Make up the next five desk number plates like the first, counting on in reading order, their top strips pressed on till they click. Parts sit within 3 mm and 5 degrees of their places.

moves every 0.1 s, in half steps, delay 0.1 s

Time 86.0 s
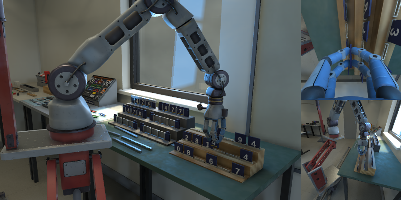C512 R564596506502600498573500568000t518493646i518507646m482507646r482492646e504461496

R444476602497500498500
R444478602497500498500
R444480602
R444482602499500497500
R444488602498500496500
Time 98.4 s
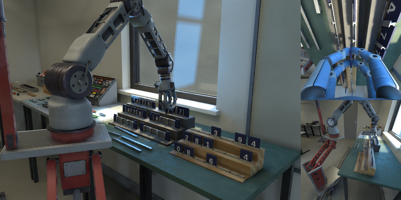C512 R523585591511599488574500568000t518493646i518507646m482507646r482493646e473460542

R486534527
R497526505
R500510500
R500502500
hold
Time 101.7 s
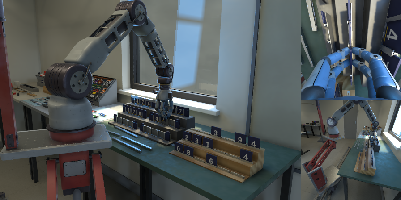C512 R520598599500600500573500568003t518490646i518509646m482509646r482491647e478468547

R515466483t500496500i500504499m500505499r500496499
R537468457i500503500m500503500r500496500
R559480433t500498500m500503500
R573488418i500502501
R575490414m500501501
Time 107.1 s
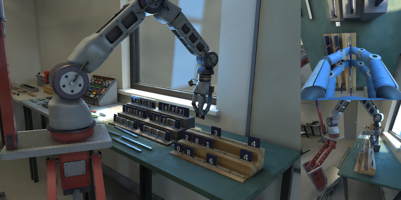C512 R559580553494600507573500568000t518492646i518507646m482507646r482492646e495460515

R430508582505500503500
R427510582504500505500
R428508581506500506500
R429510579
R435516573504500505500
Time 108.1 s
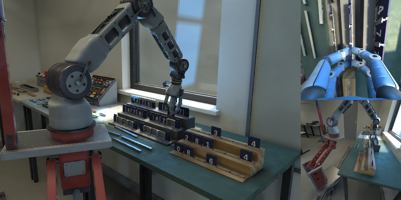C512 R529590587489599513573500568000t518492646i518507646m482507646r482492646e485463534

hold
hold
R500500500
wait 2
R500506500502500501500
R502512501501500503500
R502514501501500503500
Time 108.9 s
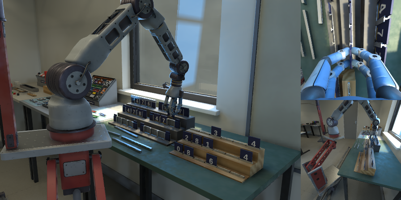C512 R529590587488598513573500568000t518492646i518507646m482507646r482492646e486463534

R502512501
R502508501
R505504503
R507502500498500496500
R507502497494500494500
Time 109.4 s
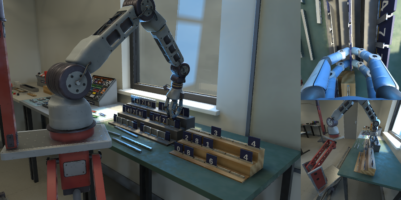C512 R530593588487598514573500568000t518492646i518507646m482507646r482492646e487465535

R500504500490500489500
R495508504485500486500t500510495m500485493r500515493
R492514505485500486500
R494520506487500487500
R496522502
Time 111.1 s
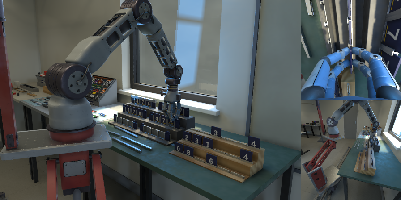C512 R529598588499600501573500568003t518490646i518510646m482509646r482490646e484467540

R510466487m500504500
R528468461m500504500
R545478433i500502500
R557484413t500499500r500499500
R561488410
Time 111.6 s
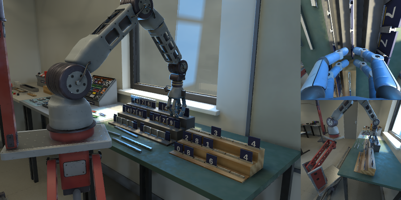C512 R537591576499600501573500568011t518487646i518514646m482514646r482486646e486462532

R562490409i500501500
R562490409498500499500
R562492409
R562492409r500499500
R562490409
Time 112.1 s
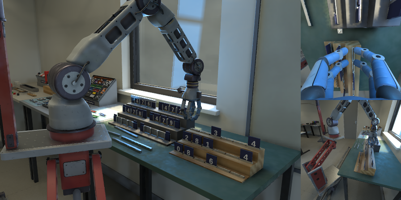C512 R551589555499600501573500568012t518486646i518515646m482514646r482486646e492460521

R562490409
R562494409
R562500409
R562508409
R562516409499500497500
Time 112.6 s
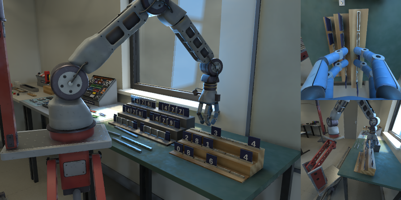C512 R567587531499600501573500568013t518486646i518515646m482514646r482485646e500461508

R561520410
R561522410
R561522410
R561522410
R561522410498500499500
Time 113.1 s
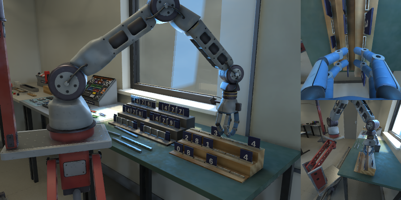C512 R582593508500600501573500568013t518486646i518515646m482514646r482485646e509468496

R560524412
R550540425
R538554444
R520554470
R509544489
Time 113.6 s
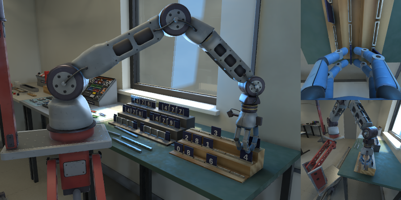C512 R594602489500600500573500568013t518486646i518515646m482514646r482485646e519481486

R501526498
hold
Rm500503501
Ri500503501
Rt500499501m500504502
Ri500504501
Ri500504502m500504502
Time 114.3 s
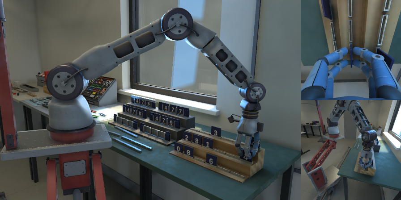C512 R595606488501600500573499568012t518485647i518513646m482513646r482485646e521484485

Rm500505502
Ri500504502
Ri500505502
R501504503t500503500i500500501m500501501r500501501
Rt500506499i500496500m500496500r500504500
Rt500506500i500495500m500495500r500505500
R499506502t500505500i500494500m500495500r500506500
Rt500505500i500494500m500495500r500505500
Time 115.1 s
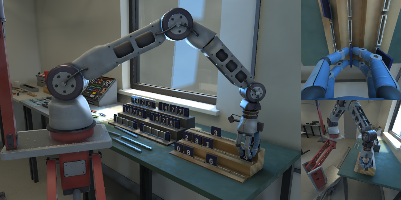C512 R595606489501600500573499568003t518491647i518510647m482509647r482489647e521484485

Rt501500500i500500499m500498500r500505500
Rt500504498i500495497m500496498r500504498
R499502502t500508496i500489495m500490495r500510495
R499494502t500512494i500483492m500484492r500515492
R499470502t500512494i500483492m500484492r500516492
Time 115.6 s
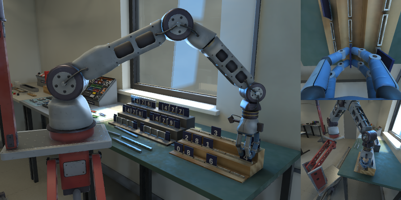C512 R595606489500600500573500568000t518492647i518507646m482507646r482492646e521484485

R497444505
R483428520
R463430538
R442450561498500499500
R428474578497500498500
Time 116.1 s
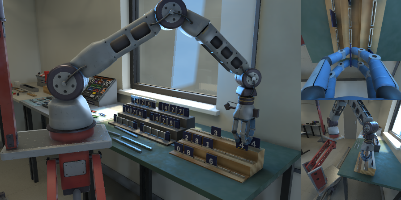C512 R590592494501600500573500568000t518492646i518507646m482507646r482492646e515475487

R418488586
R418490586498500499500
R419494584498500499500
R418496586
R418498586498500499500
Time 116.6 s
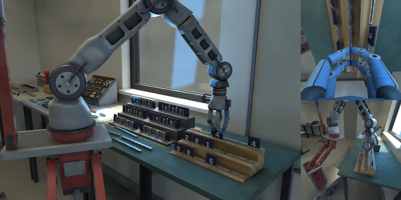C512 R570590516503600498573500568000t518492646i518507646m482507646r482492646e504462499

R420498587498500499500
R420500587498500499500
R419500584498500499500
R419500584498500499500
R419502584
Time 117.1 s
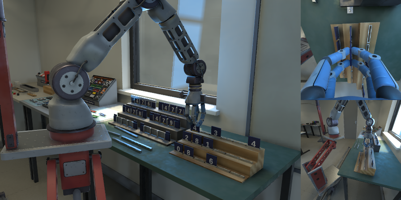C512 R550589538504600496573500568000t518492646i518507646m482507646r482492646e492456512

R420504587498500499500
R420504587
R420506587498500499500
R419506584498500499500
R418508586498500499500
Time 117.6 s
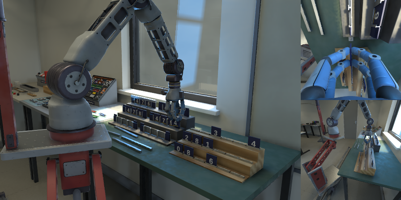C512 R529590560506600494573500568000t518492646i518507646m482507646r482492646e482454525

R419506584498500499500
R421508586498500499500
R421506586
R420506587498500499500
R418506586
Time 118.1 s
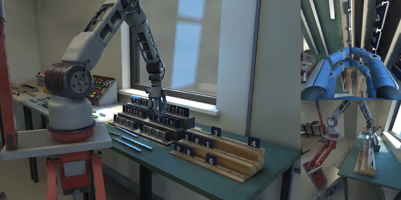C512 R509592582507599492574500568000t518492646i518507646m482507646r482492646e470455539

R418508586499500497500
R421506586
R420506587498500499500
R420506587498500499500
R418506586498500499500
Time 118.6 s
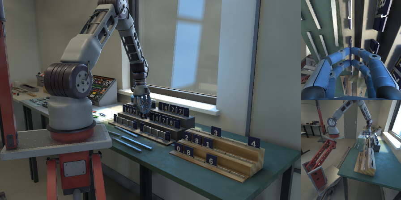C512 R488594605509599490574500568000t518492646i518507646m482507646r482492646e458460551

R419506584498500499500
R421508586498500499500
R420508587499500497500
R420508587
R419508584498500499500
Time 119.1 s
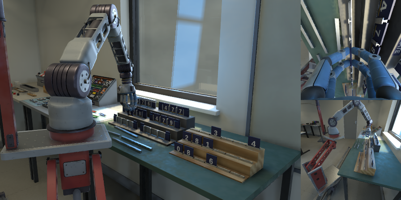C512 R468595627511599488574500568000t518492646i518507646m482507646r482492646e446470564

R424512580498500499500
R430520575
R454530549
R479536523500500500500
R497526505
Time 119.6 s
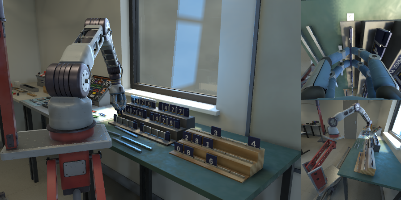C512 R452600644512598487574500568000t518492646i518507646m482507646r482492646e436484574

hold
hold
hold
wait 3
R499498502498498499500
R496496502498496499500
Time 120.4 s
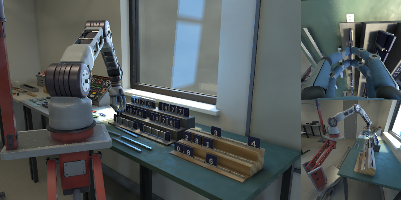C512 R452603644512598487574500568000t518492646i518507646m482507646r482492646e436486575

R496500502
R499504502
R502506504
R503504507
R500502507503500502500
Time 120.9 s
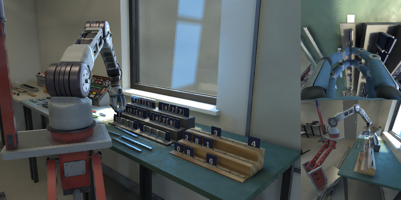C512 R452603645512598487572500569000t518492646i518507646m482507646r482492646e435487576

R497502505506500506500
R500504500511500509500i501484493m501484492r501515493
R505508496515500514500
R505514491515500514500
R504522493513500513500
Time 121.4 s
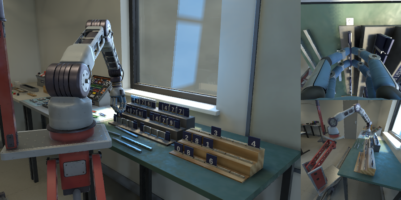C512 R452604645507600493572500569000t518492646i518507647m482507646r482492646e438485575

R503532495
R502536497
R498528499
R500512500
hold
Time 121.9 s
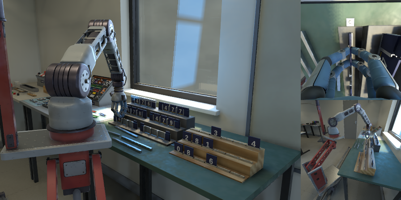C512 R452611644501600499572500569000t518492646i518507647m482507646r482492646e440486575

hold
R500500500t500506498i500491497m500492497r500508497
R500498500t500499500i500499500m500499500r500501500
Ri500501500m500501500r500499500
hold
R500496500t500500499i500501499m500501499r500500499
R500490500t500499499r500499499
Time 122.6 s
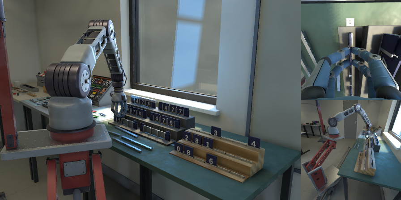C512 R452611644501600499572500569002t518491647i518509647m482509647r482490646e440486575

R506476494t500495500i500505500m500505500r500495500
R514466485i500506500r500494500
R538468460i500505500r500496500
R559480437i500502500m500502500r500499500
R576490420
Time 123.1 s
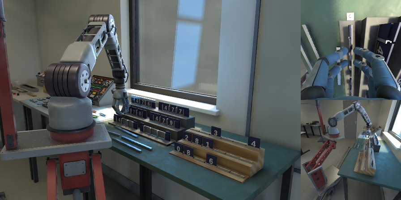C512 R459604637501600499572500569013t518486647i518515647m482514646r482485646e444477569

R578492416m500501500
R579494414
R578492416
R578494416
R581494416500502500500
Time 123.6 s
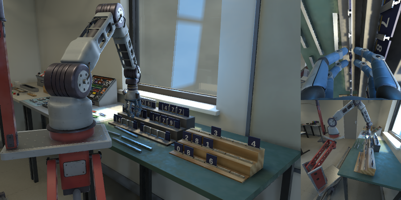C512 R479603615501600499572500569013t518486647i518515647m482514646r482485646e456467559

R579494414
R578492416
R578494416
R580494417
R578494416
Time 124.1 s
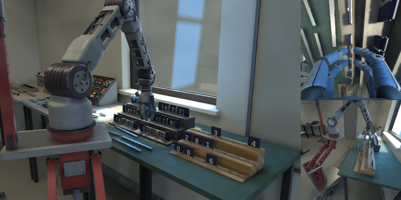C512 R499601593501600500573500568013t518486647i518515647m482514646r482485646e468462547

R578492416500500500500
R578494416
R580494417
R578494416
R579494414
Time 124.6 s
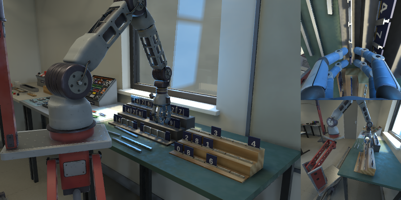C512 R517600574500600500573500569013t518486647i518515647m482514646r482485646e478459537

R578494416
R580494417500502500500
R580494417
R578496416
R578498416
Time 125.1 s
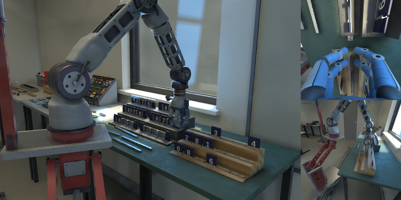C512 R539598550500600500573500568013t518486647i518515647m482514646r482485646e491459521

R577502418
R569518427
R555536442
R532546466
R513542487
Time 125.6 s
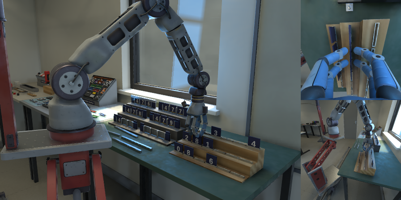C512 R554603534500600500573500568013t518486647i518515647m482514646r482485646e500463512

R501526498
hold
Ri500503501
Ri500504501m500504502
Ri500505501
R499506502i500505502m500505502
Ri500506502m500506502
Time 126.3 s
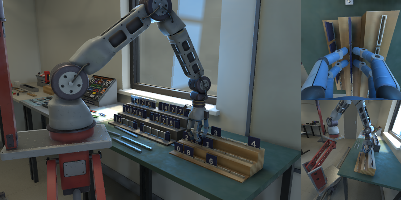C512 R554606533501600501573499568011t518486647i518512646m482512646r482485646e503466512

hold
Ri500506502m500506502
Ri500507502m500507502
Rt500502500i500502501m500502501
Rt500505500i500497501m500497501r500504501
hold
R499508502t500505500i500496500m500496500r500504500
Rt500505500i500495500m500495500r500506500
Rt500503500i500495500m500495500r500506500
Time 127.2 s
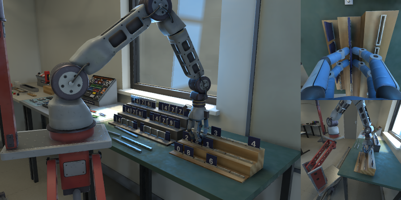C512 R555606533501600501573499568002t518491647i518509647m482509647r482489647e503467512

Rt500499500i500501500m500500499r500506500
R497506501t500505498i500494497m500494497r500506497
R497498501t500510495i500489494m500488494r500512493
R499474502t500514494i500484492m500483492r500516491
R498444503
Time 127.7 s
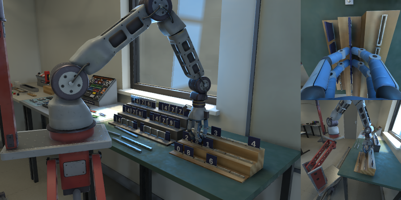C512 R554607533501600500573499568000t518492647i518508646m482508646r482492647e503467512

R487420513i500484492
R471416529497500501500t500511494
R448442555
R432476576497500498500
R419498584497500498500
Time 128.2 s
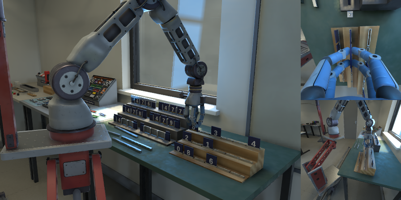C512 R549590539501600499573500568000t518493646i518508646m482507646r482492646e492456513

R418502586498500496500
R418506586498500496500
R418508586497500498500
R418508586497500498500
R418508586
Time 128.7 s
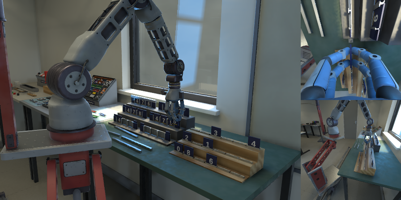C512 R529591561504600496573500568000t518493646i518507646m482507646r482492646e481454526

R418508586498500499500
R420506587497500498500
R420506587
R418508586498500496500
R419508584
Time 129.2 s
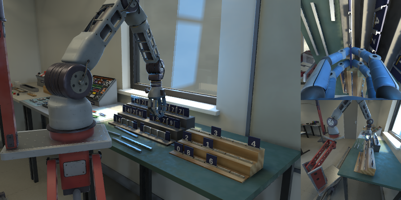C512 R508592583506600493573500568000t518493646i518507646m482507646r482492646e469456540

R418508586497500498500
R421506586
R420508587497500498500
R420506587498500496500
R418508586
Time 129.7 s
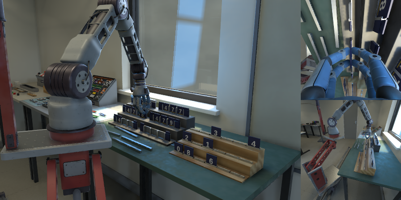C512 R488594605508599490574501568000t518493646i518507646m482507646r482492646e457462553

R418508586499500497500
R421508586498500499500
R423514582497500498500
R431522573
R455534548
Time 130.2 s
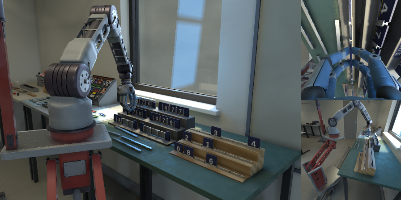C512 R467596627511599488574500568000t518493646i518507646m482507646r482492646e445472566

R480538521500500500500
R497526505
R499510502
hold
hold
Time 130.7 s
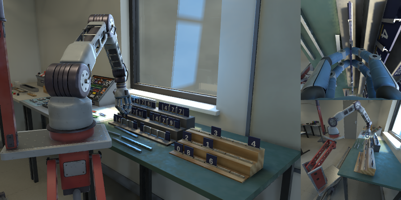C512 R461603634511599487574500568000t518493646i518507646m482507646r482492646e441480571

hold
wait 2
R500506500501498498500
R501510498
R500512500501498498500
R502510501
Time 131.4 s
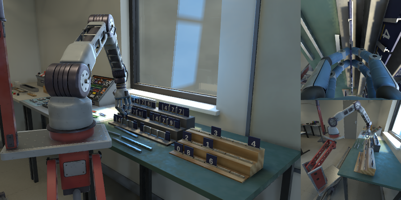C512 R462604634512598488573499568000t518493646i518507646m482507646r482492646e441480571

R502506504
R503502507502500501500
R500502507503500502500
R496502507506500506500
R499504502512500512500
